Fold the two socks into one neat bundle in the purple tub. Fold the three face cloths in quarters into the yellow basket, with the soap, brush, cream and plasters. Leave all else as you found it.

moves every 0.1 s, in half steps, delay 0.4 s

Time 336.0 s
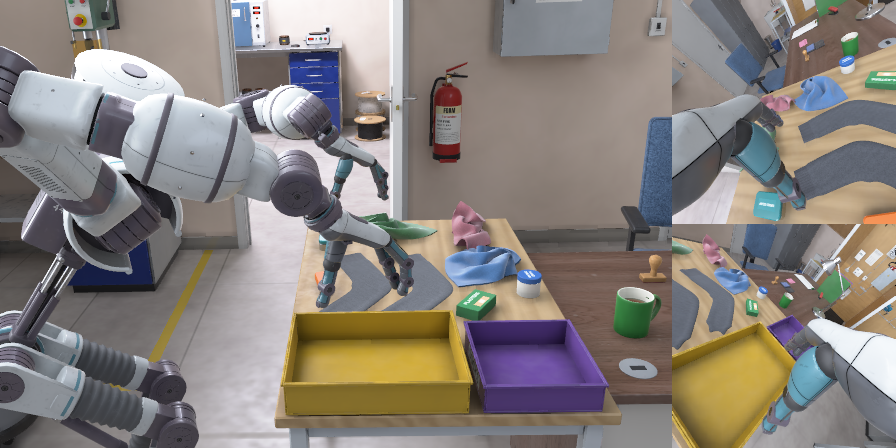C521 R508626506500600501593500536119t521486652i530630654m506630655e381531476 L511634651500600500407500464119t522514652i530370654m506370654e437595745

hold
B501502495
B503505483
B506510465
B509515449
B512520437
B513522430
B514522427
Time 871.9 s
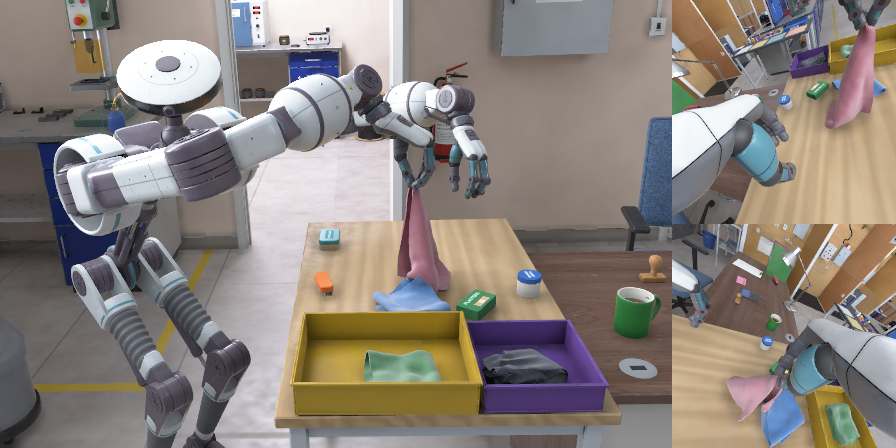C521 R544611618506600504589496455000t521549653i532565655m506563654e438575544 L583638675485599492452500587042t521473653i530411655m506410654e505609783

R502492496503530499500
R503492495502530501500
R502496496502530501500
R501496498503530499500
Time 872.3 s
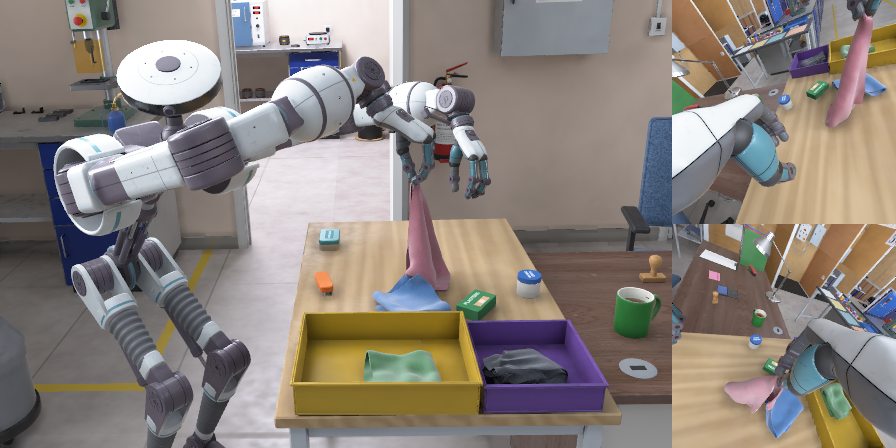C521 R545608617507600506578499437000t520549653i532565655m506564654e439571548 L583638675485599492452500587042t521473653i530411655m506410654e505609783

R500498500502530496500e511486523
R500498500499530497500e504470527
R501498498501528498500e500454531
R501498498501524498500e494450529
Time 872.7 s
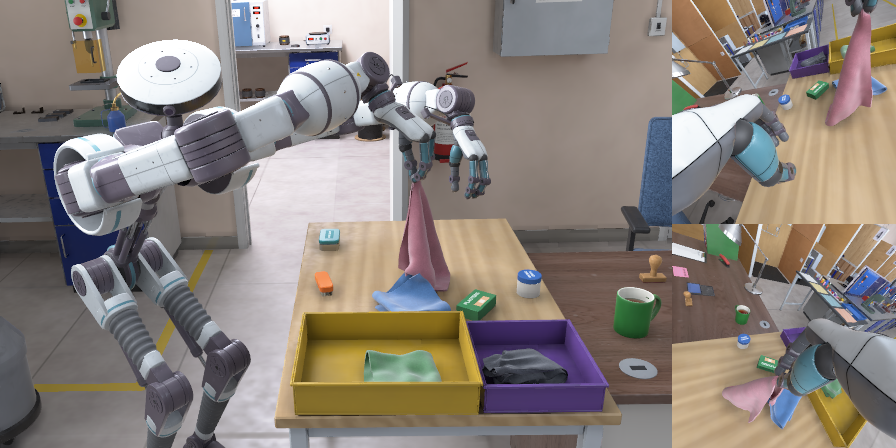C521 R545607616508599507565500424000t520549653i532565655m506564654e442570552 L583638675485599492452500587042t521473653i530411655m506410654e505609783

R500498500500518500500e495458527
R498500499500514500500e496470521
hold
hold
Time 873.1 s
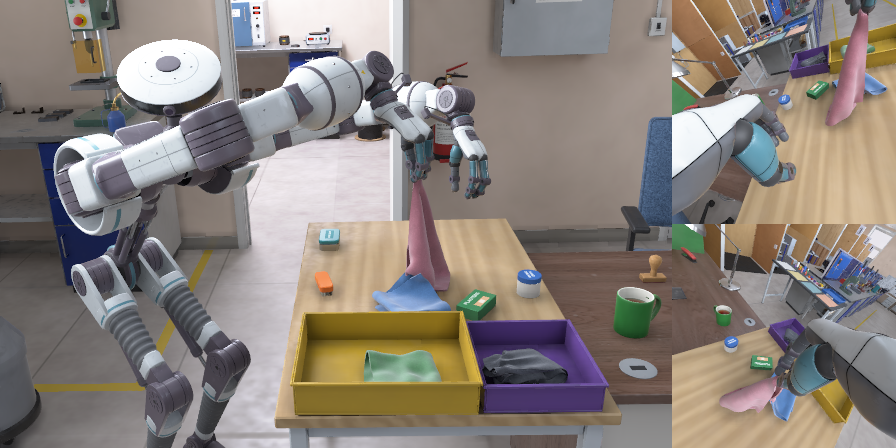C521 R545607616512599506548500412000t520549653i531564655m506564654e442562558 L583638675485599492452500587042t521473653i530411655m506410654e505609783

hold
hold
hold
hold
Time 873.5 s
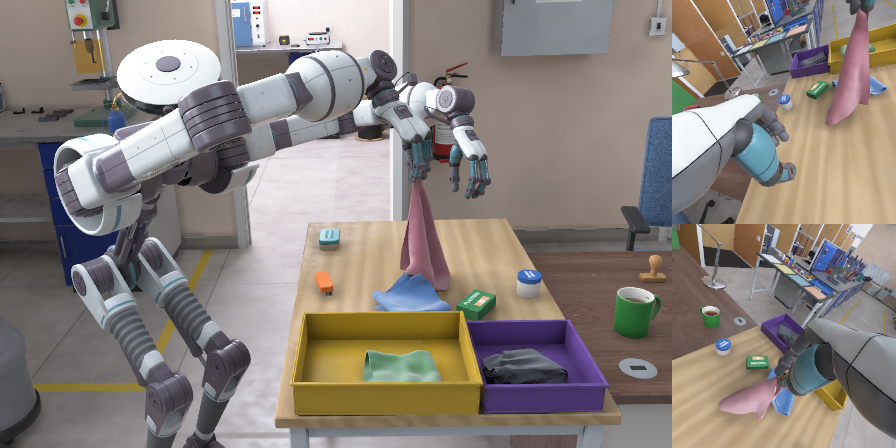C521 R545607616512599505541500409000t520549653i531564655m506564654e442558560 L583638675485599492452500587042t521473653i530411655m506410654e505609783

hold
hold
hold
hold
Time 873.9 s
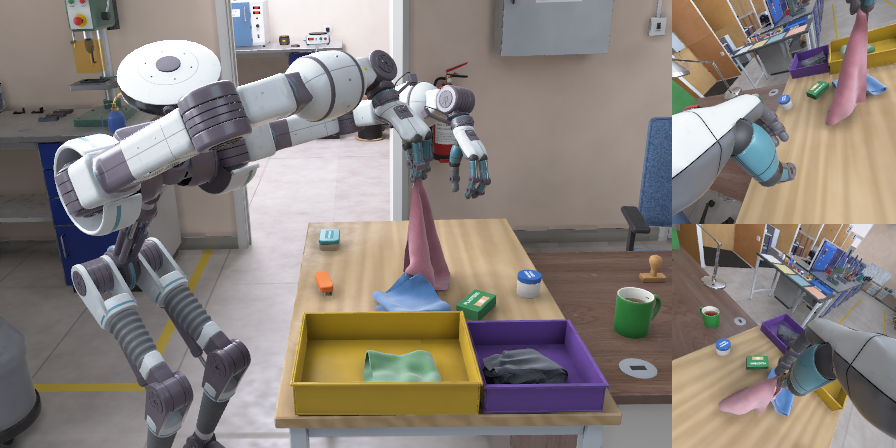C521 R545607616512599505541500409000t520549653i531564655m506564654e442558560 L583638675485599492452500587042t521473653i530411655m506410654e505609783

hold
hold
hold
hold
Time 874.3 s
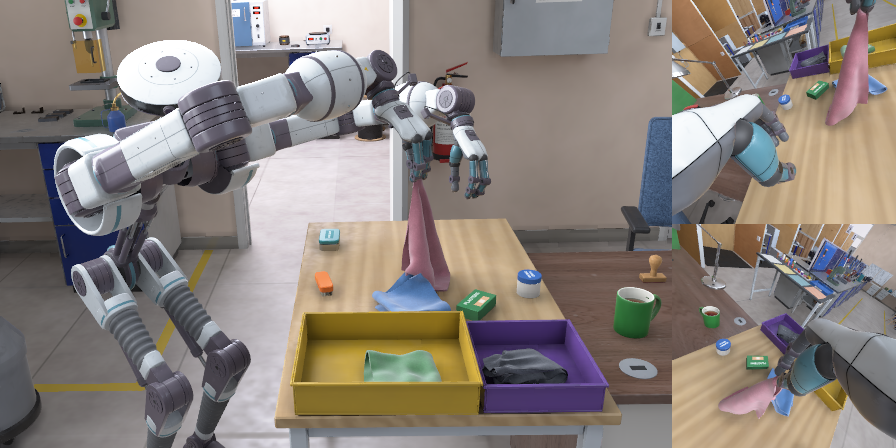C521 R545607616512599505541500409000t520549653i531564655m506564654e442558560 L583638675485599492452500587042t521473653i530411655m506410654e505609783

hold
hold
hold
hold
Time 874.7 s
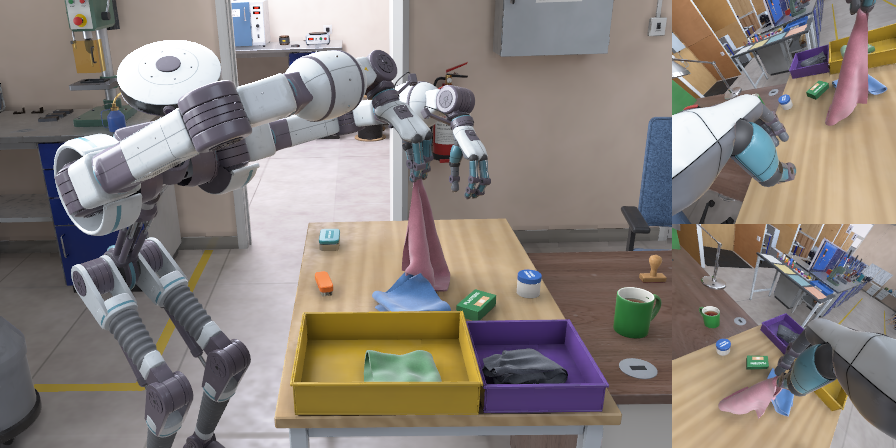C521 R545607616512599505541500409000t520549653i531564655m506564654e442558560 L583638675485599492452500587042t521473653i530411655m506410654e505609783

hold
hold
hold
hold
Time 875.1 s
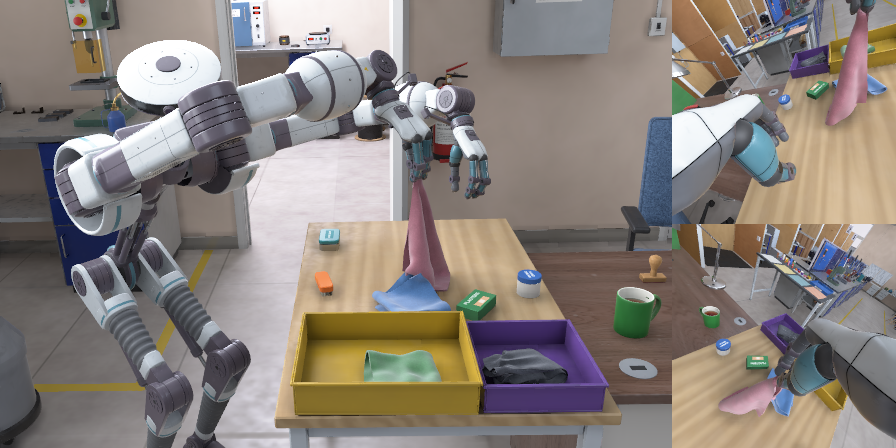C521 R545607616512599505541500409000t520549653i531564655m506564654e442558560 L583638675485599492452500587042t521473653i530411655m506410654e505609783

hold
hold
hold
hold
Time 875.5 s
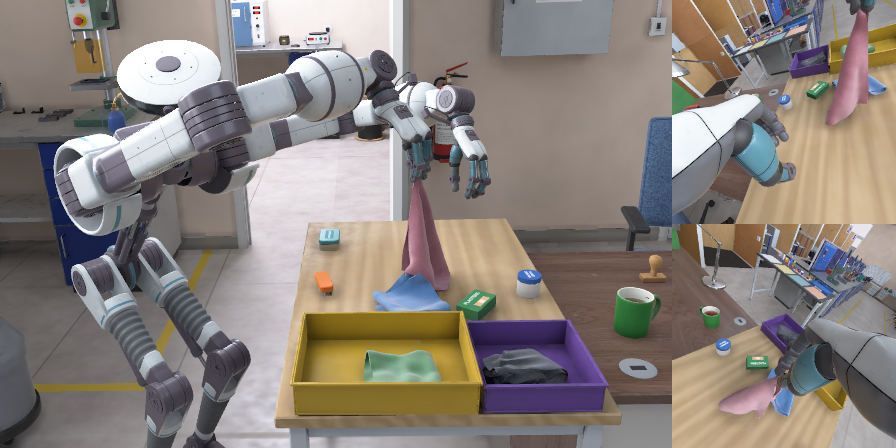C521 R545607616512599505541500409000t520549653i531564655m506564654e442558560 L583638675485599492452500587042t521473653i530411655m506410654e505609783

hold
hold
hold
R502502510
R502506519
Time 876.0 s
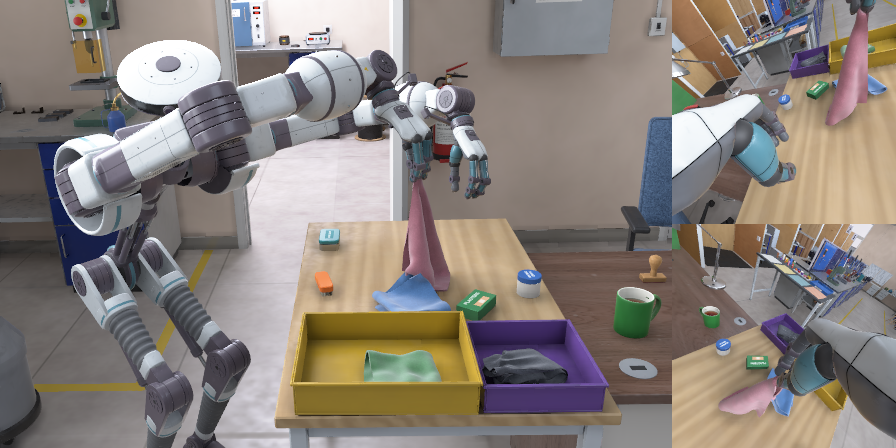C521 R545607616512599505541500409000t520549653i531564655m506564654e442558560 L583638675485599492452500587042t521473653i530411655m506410654e505609783

R502512528501502498500 L498502499
R502514530 L496502500
R502518530501500498500 L492502498500502500500
R501520525501500498500 L490502497
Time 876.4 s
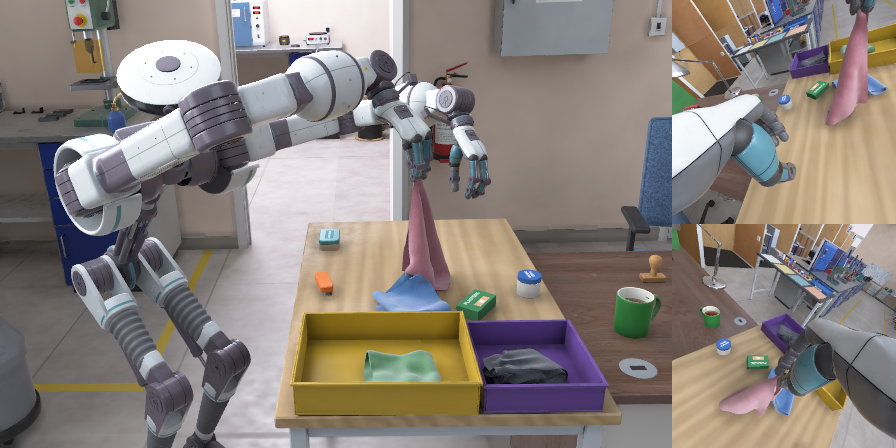C521 R545607618512599505541500409000t520549653i531564655m506564654e443559561 L583638675485599492452500587042t521473653i530411655m506410654e505609783

R499524520 L487504495501500498500
R501524512501500498500e506504505 L485504495501500498500
R500524504501500498500 L483504494
R496524494502500496500 L480504494
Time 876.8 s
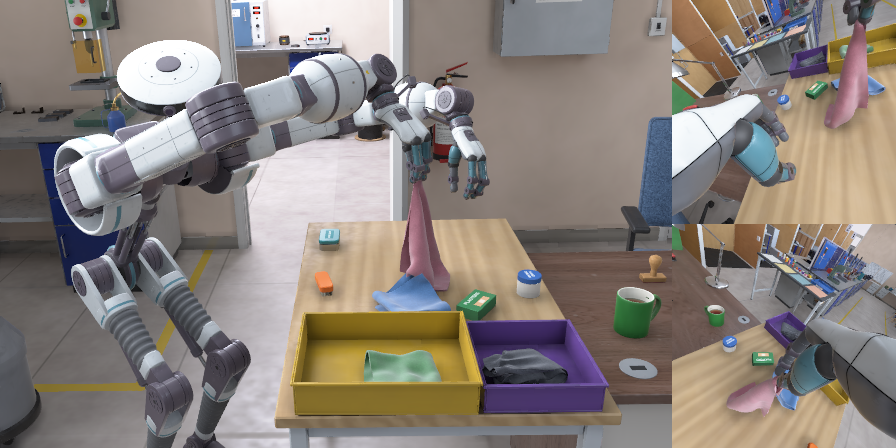C521 R546611624514599506540500408000t520549653i531564655m506564654e445560564 L582638675485599492452500588042t521473653i530411655m506410654e505609784

R493526483 L475508492
R493524474502500496500 L474508489
R494520472502500496500 L472510488
R492518471502500496500 L475510487501500498500
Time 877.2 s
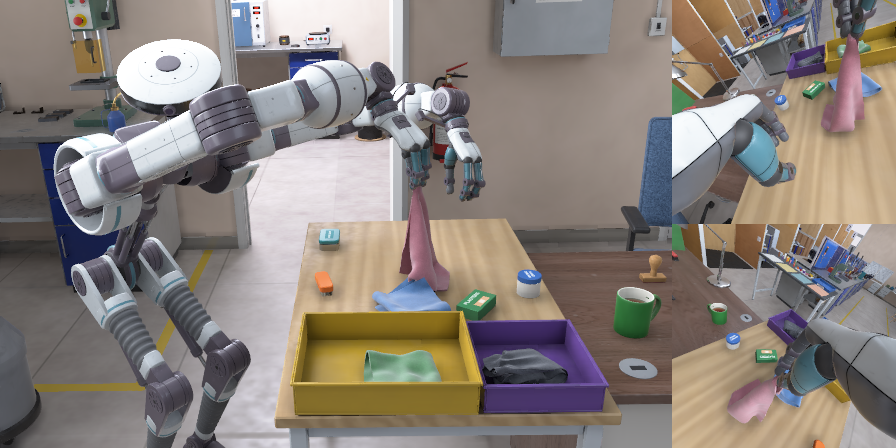C521 R546616625515599506540500408000t520549653i531564655m506564654e446562564 L579639674486599492452500588042t521473653i530411655m506410654e503609785

R492516471502500496500 L476510486
R491516469 L476508486501500498500
R491516469502500496500e481506470 L478508486
R492518471502500496500e480506469 L479508489501500498500
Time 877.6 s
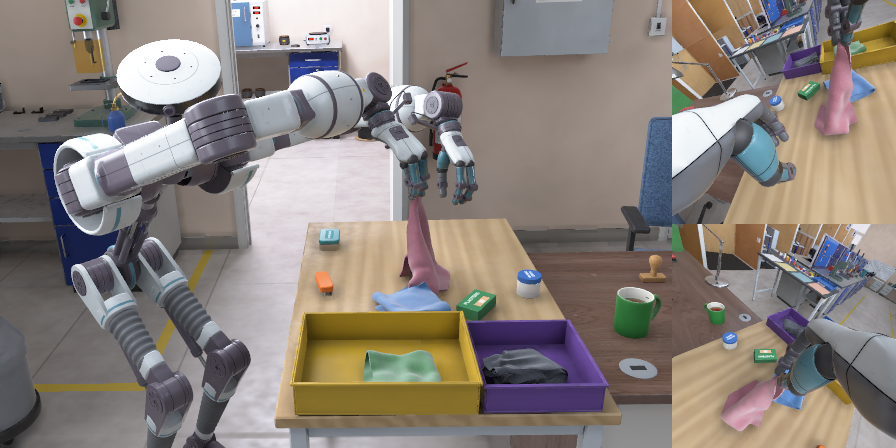C521 R544620620517598507540500408000t520549653i531564655m506564654e443565557 L573641671487599493452500588042t521473653i530411655m506410654e502610787

R492516471502498496500e481508470 L479508489
R492516471502498496500e481512468 L480508490
R493516470502498496500e479512467 L481508488
R493518470502498496500e481516468 L481506488501500498500
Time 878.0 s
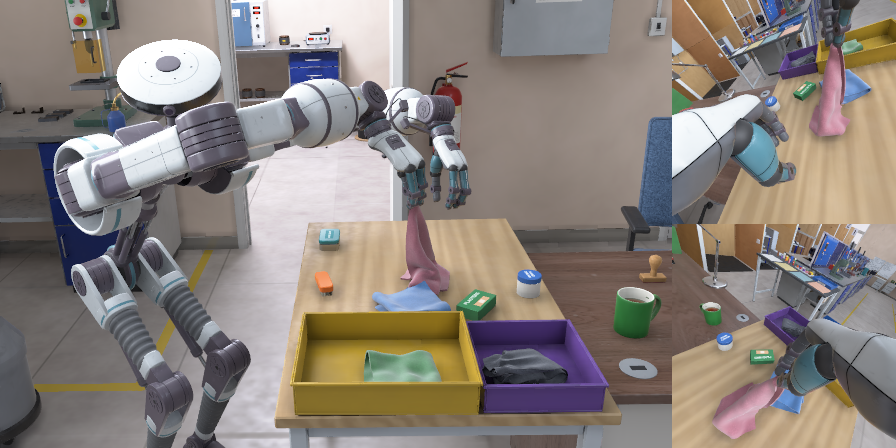C521 R543624613520598509540500409000t520549653i531564655m506564654e440567551 L568643668488599493452500588042t521473653i530411655m506410654e501610787

R493516470502496496500e480512469 L483506489
R494518472502496496500 L483506489
R494518472502496496500 L485508490
R494520472503496495500 L485508490501500498500
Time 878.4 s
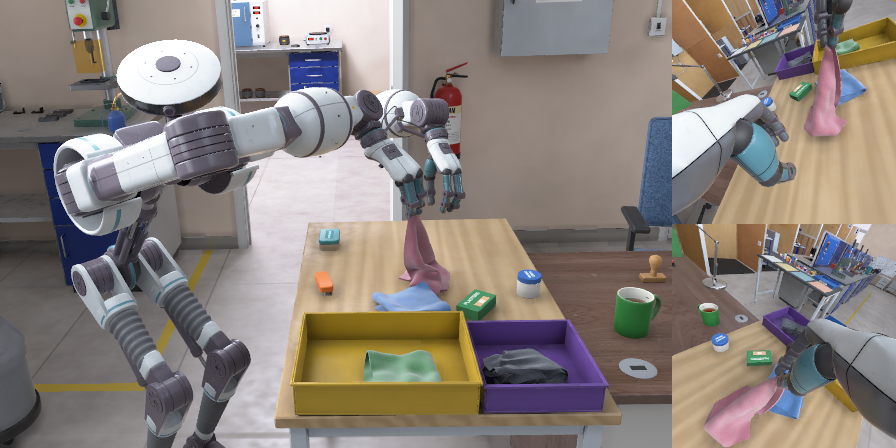C521 R541627607523597510542500409000t520549653i531564655m506564654e436569545 L564645666489599494452500588042t521473653i530411655m506410654e500611788

R495520470503496495500 L485508490
R494522472502496496500 L485506490
R495520475502496496500 L487506491
R495518479 L488506492501502498500
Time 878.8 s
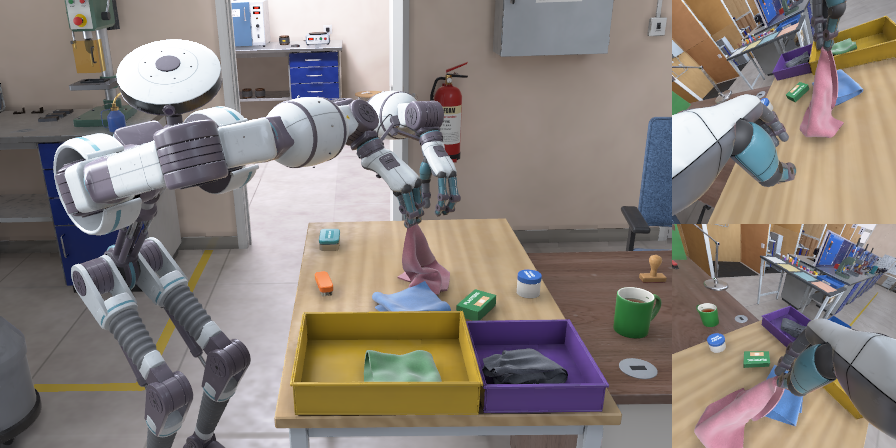C521 R540630602525596512545500411000t520549653i531564655m506564654e432572539 L561646664490599494452500588042t521473653i530411655m506410654e500611788

R497512483501498498500 L492504494
R499508488501498498500e489502490 L494502495
R498506495
hold
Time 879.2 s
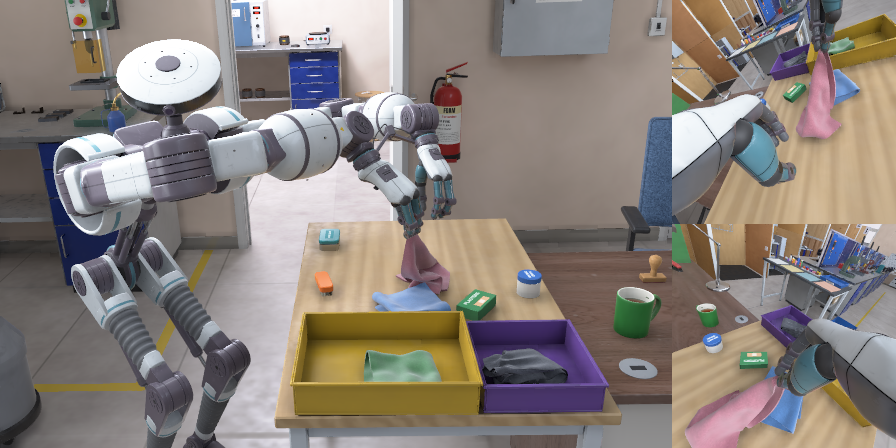C521 R539635597527595514547500412000t520549653i531564655m506564654e428576533 L559648663491599495452500588042t521473653i530411655m506410654e500611788

hold
hold
L499502497502498501500i500501500
L495502493500496500500t500499500i500502500m500501500
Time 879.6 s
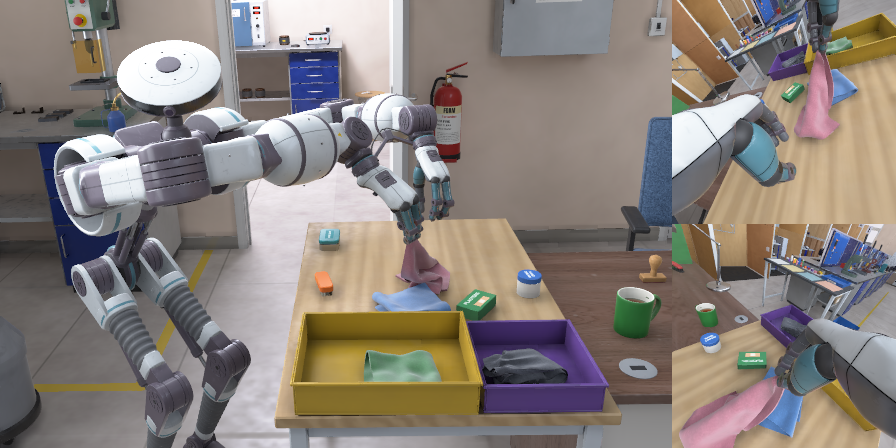C521 R539636595527595515548500412000t520549653i531564655m506564654e427577532 L558648662491599495453500588042t521473653i530411655m506410654e500611788

L488504487500492500500t500495499i500504499m500502499
L480506481498488499500t500499500i500501500m500501500
L475508474498484499500i500499500
L469510468498482499500
L466514465498480499500
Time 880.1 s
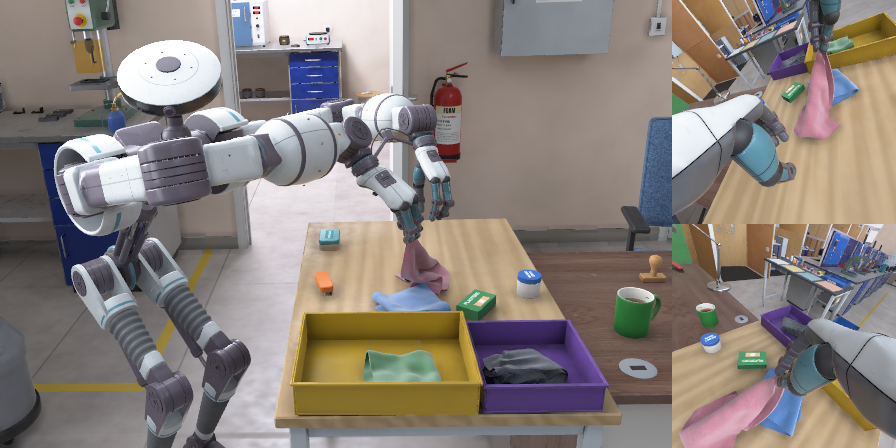C521 R539636595527595515548500412000t520549653i531564655m506564654e427577532 L557648661491599495450500587040t521472653i530413655m506411654e501611788

L467516463498478499500
L469518464497476501500
L473518466497478501500
L473520466498478499500
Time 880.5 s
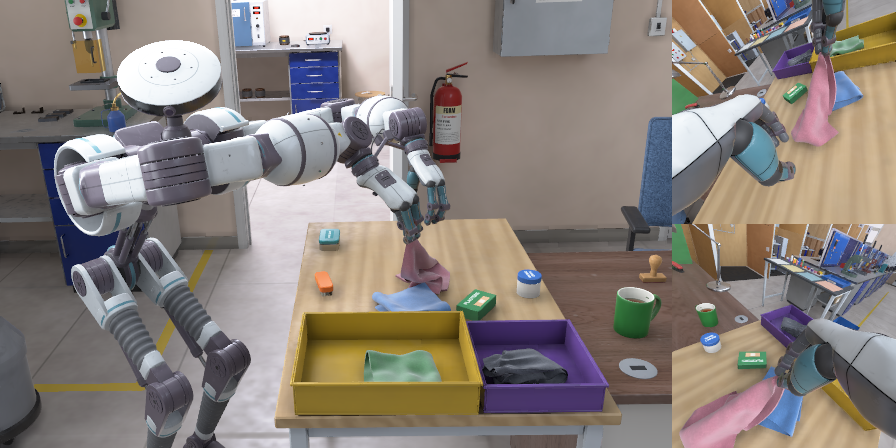C521 R539636595527595515548500412000t520549653i531564655m506564654e427577532 L551650654492599493440501580040t521472653i530412655m506411654e502611787

L474520467498478499500
L477520466498478499500
L481522468498476499500
L481524468501476498500e533492465
